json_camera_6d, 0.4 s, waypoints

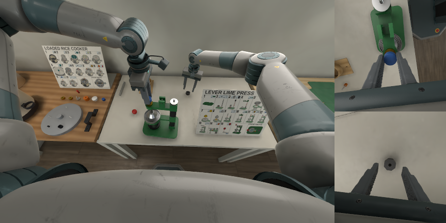R 167 -176 863, 0 53 85, -92 -33 20, 59. L -89 -60 518, 1 53 85, -12 84 -53, 31. Base. Camera 702, 0 -53 -85
{"right": {"position": [0.167, -0.176, 0.863], "rotation": [-0.383, 0.783, -0.490, -0.924, -0.327, 0.200], "gripper": 0.059}, "left": {"position": [-0.089, -0.060, 0.518], "rotation": [0.993, 0.097, -0.071, -0.120, 0.840, -0.529], "gripper": 0.031}, "base": [0.000, 0.000, 0.000]}

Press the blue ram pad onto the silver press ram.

{"right": {"position": [0.167, -0.176, 0.863], "rotation": [-0.383, 0.783, -0.491, -0.924, -0.327, 0.200], "gripper": 0.059}, "left": {"position": [-0.089, -0.052, 0.532], "rotation": [0.993, 0.097, -0.072, -0.120, 0.841, -0.528], "gripper": 0.021}, "base": [0.000, 0.000, 0.000]}
